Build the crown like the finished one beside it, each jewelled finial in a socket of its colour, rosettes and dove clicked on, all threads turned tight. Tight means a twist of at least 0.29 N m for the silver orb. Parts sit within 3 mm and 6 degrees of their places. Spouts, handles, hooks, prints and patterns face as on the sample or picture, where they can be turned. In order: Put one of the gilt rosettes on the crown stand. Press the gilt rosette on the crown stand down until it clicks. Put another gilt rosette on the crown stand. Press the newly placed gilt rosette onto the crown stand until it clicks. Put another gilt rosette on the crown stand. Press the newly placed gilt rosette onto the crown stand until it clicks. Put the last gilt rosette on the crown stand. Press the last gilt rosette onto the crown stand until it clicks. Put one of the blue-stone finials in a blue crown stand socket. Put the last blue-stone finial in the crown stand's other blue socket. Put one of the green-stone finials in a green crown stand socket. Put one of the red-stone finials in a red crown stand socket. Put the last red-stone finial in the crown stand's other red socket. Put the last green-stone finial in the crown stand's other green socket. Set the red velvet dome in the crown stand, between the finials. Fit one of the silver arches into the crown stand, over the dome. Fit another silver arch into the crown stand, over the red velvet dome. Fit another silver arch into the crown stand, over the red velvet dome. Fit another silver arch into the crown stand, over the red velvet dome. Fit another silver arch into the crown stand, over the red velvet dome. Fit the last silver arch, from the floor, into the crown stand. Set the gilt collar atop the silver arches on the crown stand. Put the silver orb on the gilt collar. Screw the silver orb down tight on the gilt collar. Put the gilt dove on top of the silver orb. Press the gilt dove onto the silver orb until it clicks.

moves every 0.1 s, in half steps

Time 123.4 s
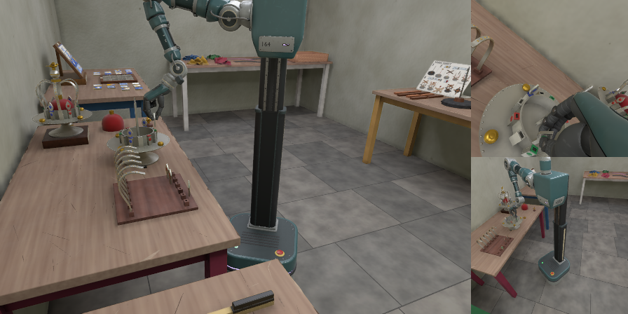C524 R418601569494600496408493462000t515539624i524554625m507554625r490542556l478542551e416480601

R493504519
R497502508
hold
hold
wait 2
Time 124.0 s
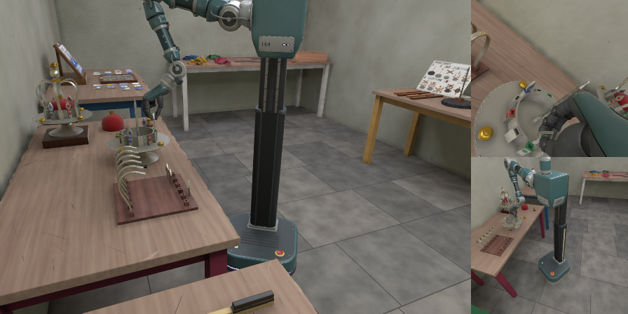C524 R416602572494600497408493462000t515539624i524554625m507554625r490542556l478542551e417480601

hold
hold
R504500501
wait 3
R502500500
R502504500
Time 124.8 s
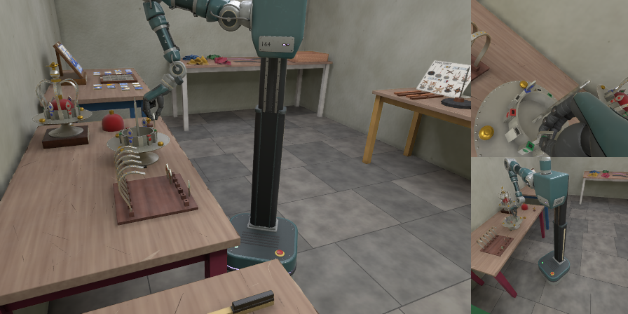C524 R416602572494600497408493462000t515539624i524554625m507554625r490542556l478542551e416480601

R502506502
R504506503
R504506503
R501508504498500500500
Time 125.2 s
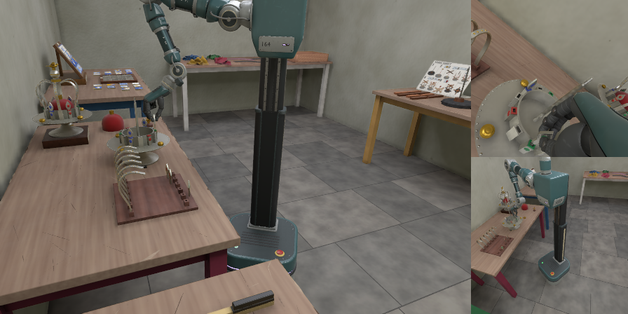C524 R417604572494600497408493462000t515539624i524554625m507554625r490542556l478542551e416482601

R501506504
R502506502
R502506500
R504504499
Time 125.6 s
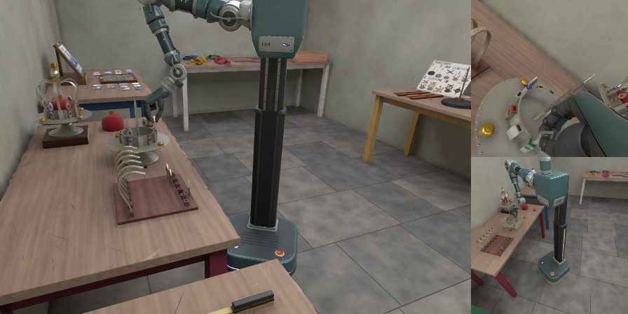C524 R416606573494600496408493462000t515539624i524554625m507554625r490542556l478542551e416484602

R504504501
R502504500
R502506500
R502510500
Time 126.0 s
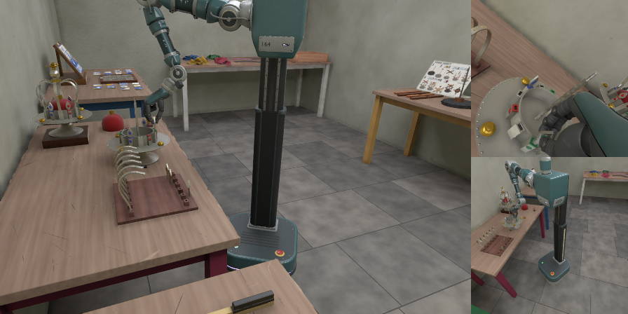C524 R417606573494600496408493462000t515539624i524554625m507554625r490542556l478542551e416485602

R502500500
Rt502514495m499492496r500501500
hold
hold
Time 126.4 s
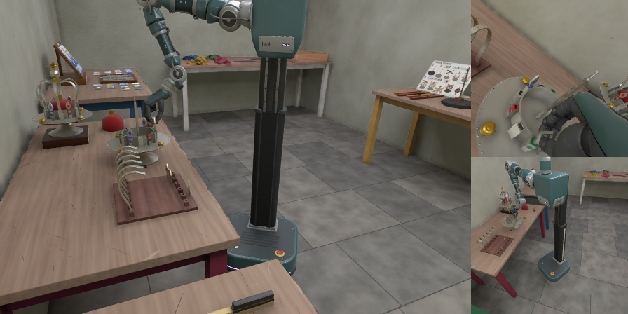C524 R417607573494600496408493462000t516539624i524554625m507554624r490543556l478542551e415485602

hold
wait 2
R502496500
R500496500
R500500500
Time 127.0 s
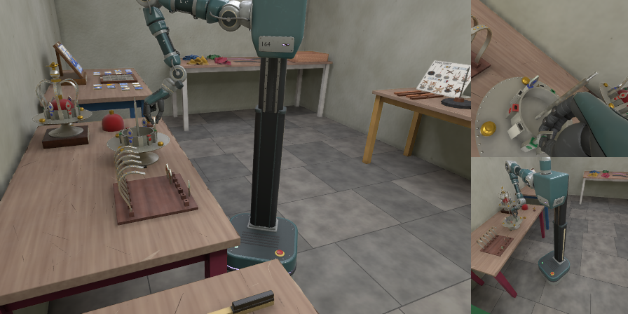C524 R416607573494600496408493462000t516539624i524554625m507554624r490543556l478542551e416485602

R500502500
R502502500
hold
hold
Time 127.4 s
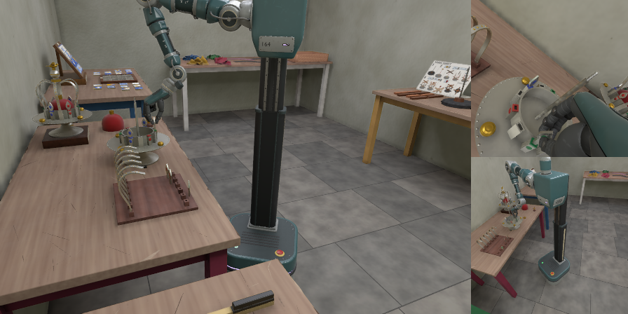C524 R416607573494600496408493462000t516539624i524554625m507554624r490543556l478542551e415485602

R502502500t502519492i498490496m498491495
R502506500t504532484i496484492m498484491r500500501l500500501
R502510500t506539477i495480490m498480488
R502514500r499500500
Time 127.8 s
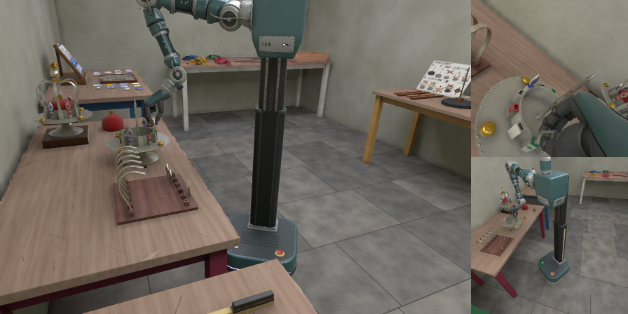C524 R416608573494600496408493462000t515540623i524554625m506553624r490543557l478542551e415486602

R504514501i495480489
R504514501i496479489l501500499
R502516500
R502516500
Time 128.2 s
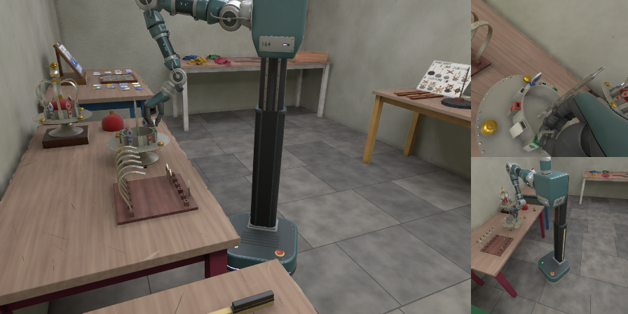C524 R416610573494600496408493462000t515540623i523554625m506553624r489543556l478542551e415489603

R504518501
R502520500
R502516500
R502516500t506539476r500501499
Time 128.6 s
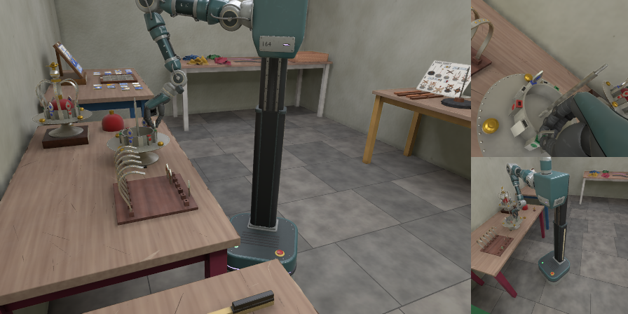C524 R417611573494600496408492462000t515540623i523554625m506553624r489543556l478542551e415490603

hold
hold
R502518500
R502520500
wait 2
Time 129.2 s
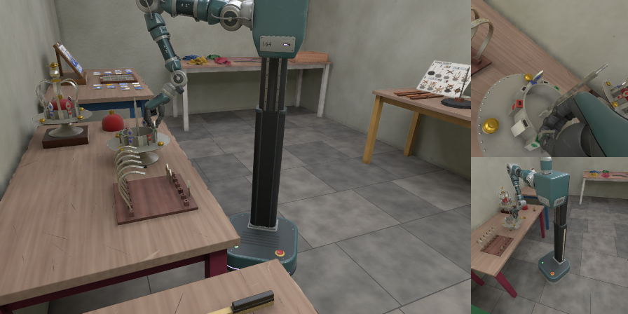C524 R417612573494600495408492462000t515541623i523554625m506553624r490543556l478542551e415491603

R502522500
R502524500
hold
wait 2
R502512500
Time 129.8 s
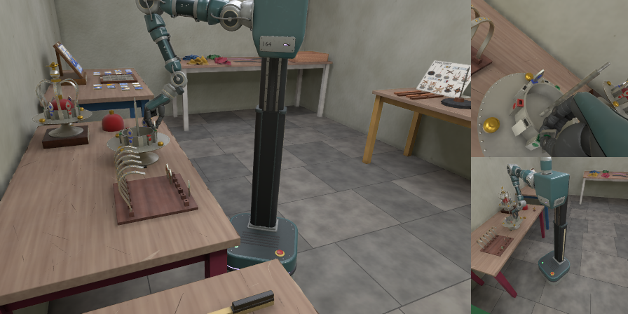C524 R417612572494600495408492462000t515540623i523554625m506553624r490543556l478542551e415492603

R502506500
R502506500
hold
hold
R502506498t503522491i498489496m499490495
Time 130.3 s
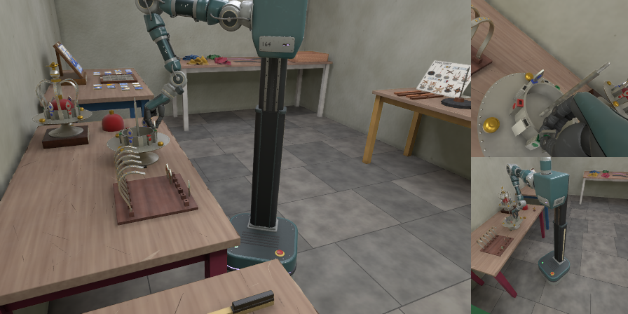C524 R417612573494600496408493462000t515540623i523554625m506553624r490543556l478542551e415491603

R502504498t500499500i500499500m500499500
Ri500501500m500501500
Rt500499500i500502500m500502500
Rt500500499i500502499m500502499
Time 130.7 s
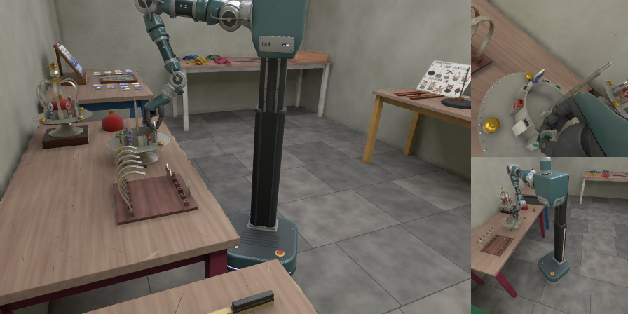C524 R416613572494600496408493462003t515537624i523556625m506555625r490543556l478542551e415492603

R504498501t500499500i500503500m500503500
R502490500t500495500i500506500m500505500r500498504l500499503
R502478500i501505501m500505501r500499503
R504466501r500498507l501498506
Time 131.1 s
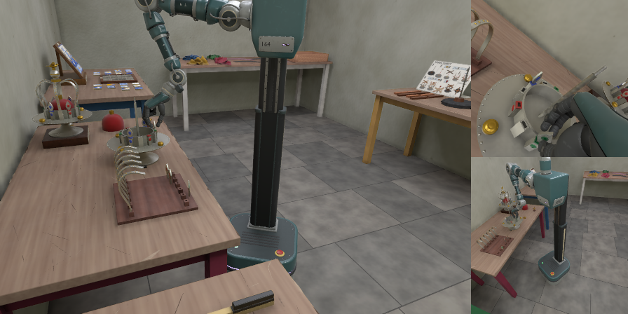C524 R416611572494600496408493462012t515533624i523561625m506560625r490542559l478541553e415489603

R502458502r500500504l500499504
R502464500r500500504l500500503
R502476500r500500502l500500502
R502488500r500500502
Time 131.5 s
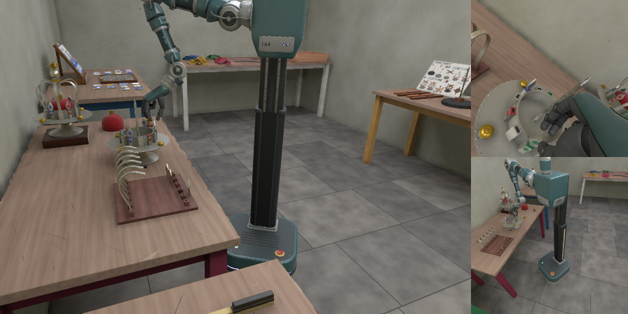C524 R416603573494600496408493462014t515532624i524562626m506561625r490541564l478540558e416481601

Rt500500501
Rr500499501l501500501
Rm500501500r500499501l501500501
R504500497
R514498474r500499501
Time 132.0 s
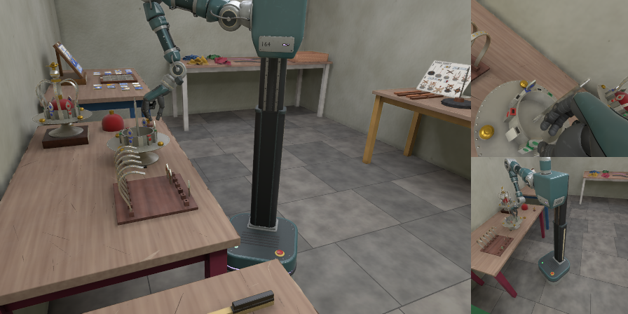C524 R417603572494600496408493462015t515532625i524562626m506562625r490541565l479539559e416481601

R523498447
R532502426502500498500
R538508410
R544516401502498498500
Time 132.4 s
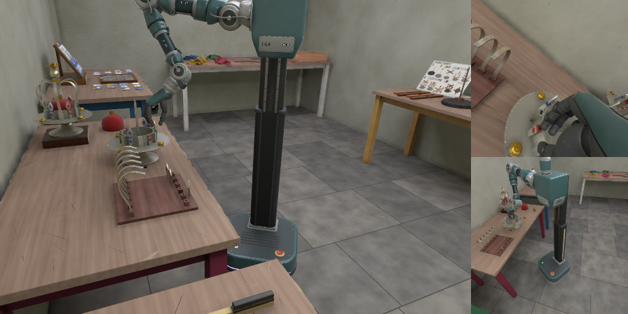C524 R424604554495600497408495462015t515532625i524562626m506562625r490540566l479539559e415490603

R544524397502498498500
R544530399500500498500
R544534401500500498500
R541542403502500498500
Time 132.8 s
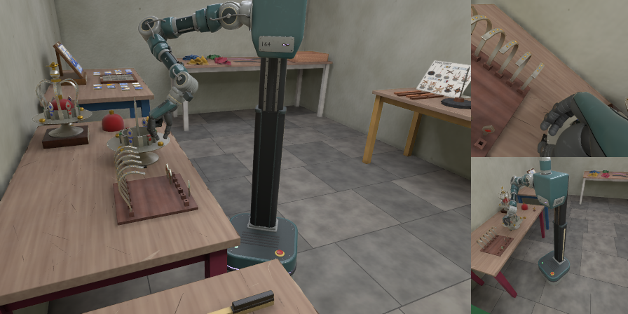C524 R432610535497600499408497462015t515532625i524562626m506562625r490540566l479539559e416519604

R541546405500500498500
R540548411500500498500
R537548420500500498500
R529542435
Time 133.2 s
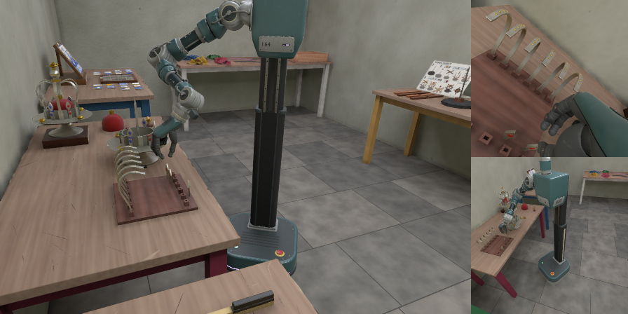C524 R441621513500600501407500462015t515532625i524562626m506562625r490540566l479539559e425546594

R522532453
R516522470
R510512483
R505504493
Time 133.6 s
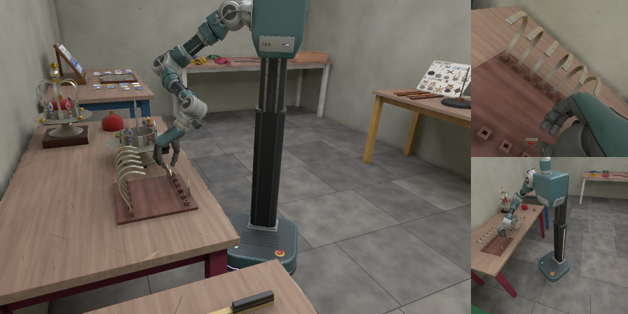C524 R444626507500600500407500462015t515532625i524562626m506562625r490540566l479539559e431553588

R502500498
hold
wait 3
R501498504
hold
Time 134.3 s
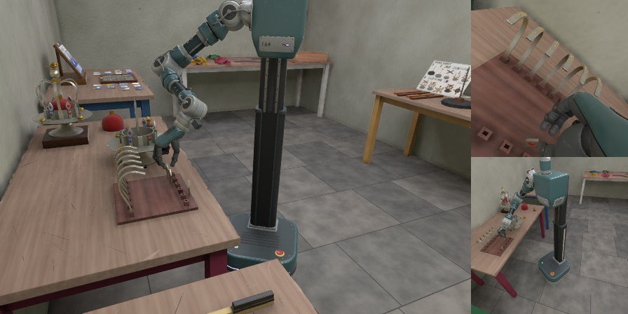C524 R444626507500600500407500462015t515532625i524562626m506562625r490540566l479539559e431553588

hold
hold
R506506499500490500500
R508514497500482500500e492490501
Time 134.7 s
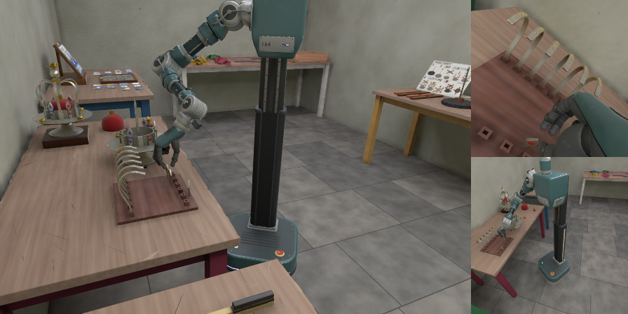C524 R444626507500600500408500461015t515532625i524562626m506562625r490540566l479539559e431553589

R508524499500482500500
R508530499498486500500
R506530501498492500500
R504524503
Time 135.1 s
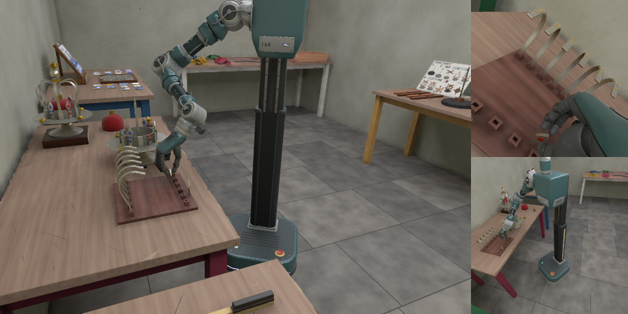C524 R445632506500600500413500450015t515532625i524562626m506562625r490540566l479539559e431554589

R502516502
R502510502500500500500
hold
hold
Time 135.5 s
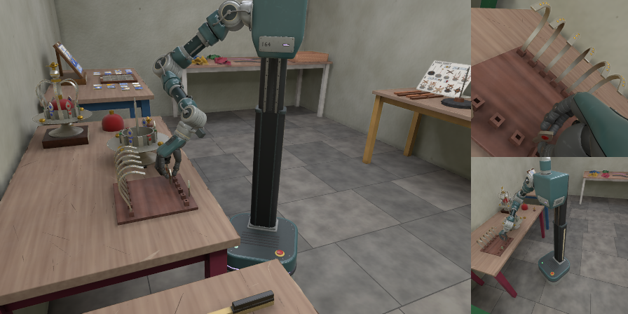C524 R445635506500600499413500450015t515532625i524562626m506562625r490540566l479539559e432555589

hold
Rt500506500i500494500m500496500
hold
Rt500506499i500494499m500496500
Rt500506499i500494499m500496500
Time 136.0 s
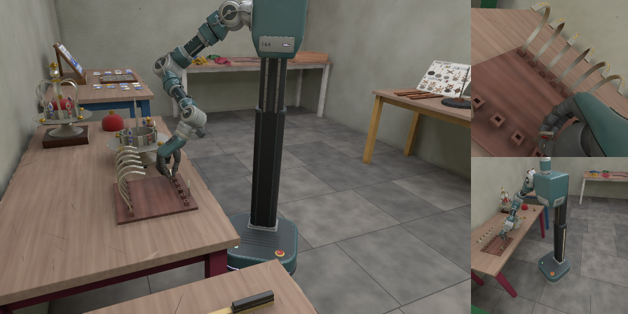C524 R445635506500600499413500450004t515537625i524556625m506558625r490540566l479539559e432555589

Rt500505500i500495500m500496500
Rt501500500i499500500m501500500
Rt501506497i499498498m500498498r500501499
Rt502513494i498495497m500495497r500500497l500500497
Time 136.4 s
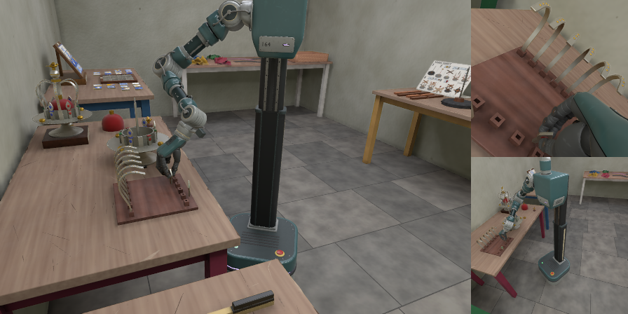C524 R445635506500600499413500450002t515538625i524554625m506557625r490540566l479539559e432555589

Rt502517493i498493497m499493496
Ri498492497r500500497l501500497
R502496500r500500497l501501498
R502490500t502514495m500494498l501501498
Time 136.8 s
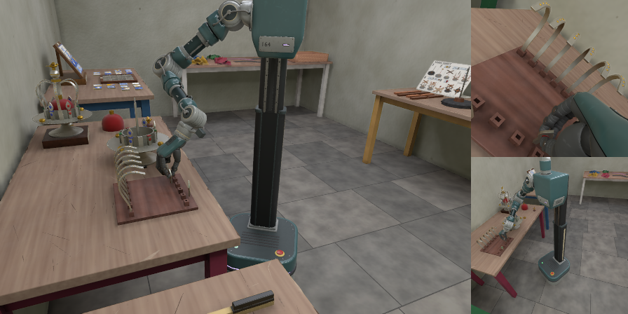C524 R445635506500600499413500450000t515540623i523555625m506556624r490540562l479540556e432555589

R502480500r500500497l500500498
R502470502l500500498
R502464502r500501497l500500498
R502462500
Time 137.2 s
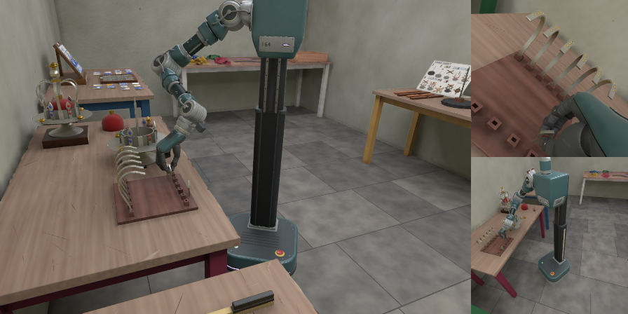C524 R445630506500600499413500450000t515540624i523554625m506556625r490540559l479540553e430552589

R502466500r500501498l500501498
R502474502
R502486502
R502494500t501514495r500501499l500501499
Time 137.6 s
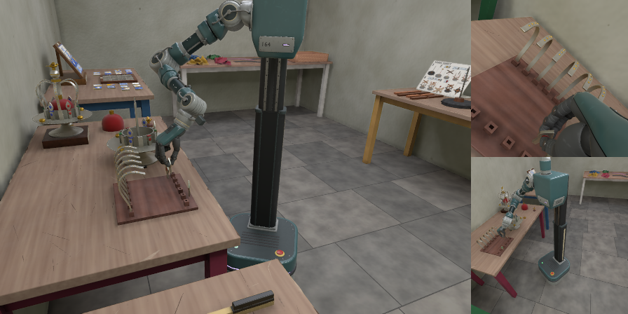C524 R445624506500600499413500450000t515540624i523554625m506556625r490541557l478541551e428550590

hold
hold
Rr499502499
R493488507500504500500
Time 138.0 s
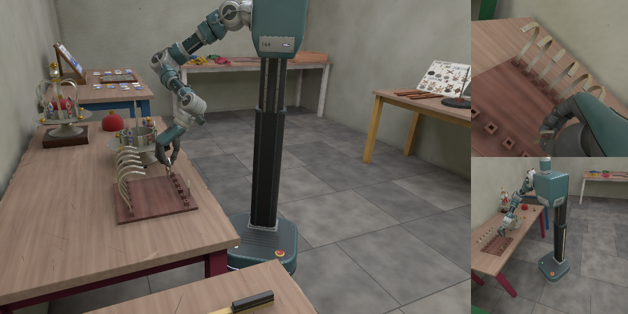C524 R445624506500600499413500450000t515540624i523554625m506556625r490542556l478542551e428550590

R476470515500512500500
R456454526500524502500
R443446535500536502500e474456517
R435448546500548502500e476454517
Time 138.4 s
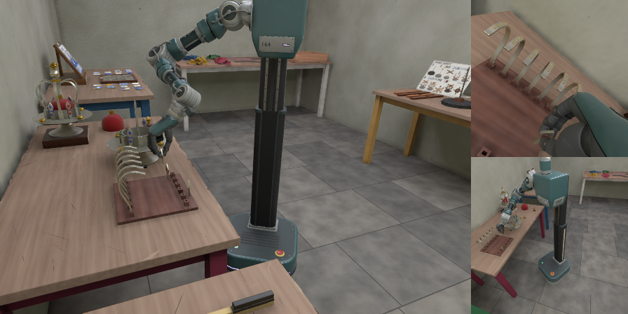C524 R436615511499600499406499466000t515540624i523554625m506556625r490543556l478542551e424544593

R432454553499556504500
R435462562499562506500
R444468569499564504500
R455474577499566504500
